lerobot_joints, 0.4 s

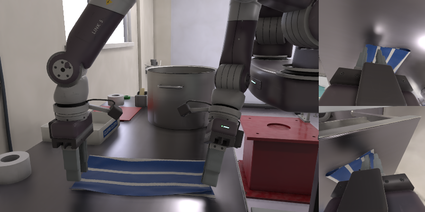R joints -67 42 34 84 0 -9 -118, 257 275 31, 19 44 -88, -13 90 42, 14. L joints 13 58 10 74 1 37 -9, 538 303 38, 1 -1 -100, 9 -100 1, 29. Torso joints 826. Base. Camera 268 770 315, 18 -95 -25, -98 -19 -1
{"right_j1.pos": -67.1, "right_j2.pos": 42.4, "right_j3.pos": 34.0, "right_j4.pos": 83.6, "right_j5.pos": 0.1, "right_j6.pos": -8.7, "right_j7.pos": -117.8, "right_grip.pos": 15, "left_j1.pos": 13.5, "left_j2.pos": 58.4, "left_j3.pos": 10.4, "left_j4.pos": 73.9, "left_j5.pos": 0.8, "left_j6.pos": 36.8, "left_j7.pos": -9.1, "left_grip.pos": 30, "t1.pos": 826.3, "forward.pos": 0.0, "left.pos": 0.0, "turn_left.pos": 0.0}

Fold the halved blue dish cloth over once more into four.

{"right_j1.pos": -66.6, "right_j2.pos": 35.0, "right_j3.pos": 32.6, "right_j4.pos": 88.2, "right_j5.pos": 1.3, "right_j6.pos": -3.0, "right_j7.pos": -114.4, "right_grip.pos": 56, "left_j1.pos": 14.2, "left_j2.pos": 47.9, "left_j3.pos": 12.5, "left_j4.pos": 83.6, "left_j5.pos": -0.3, "left_j6.pos": 35.4, "left_j7.pos": -17.9, "left_grip.pos": 64, "t1.pos": 826.3, "forward.pos": -0.1, "left.pos": 0.0, "turn_left.pos": 0.0}
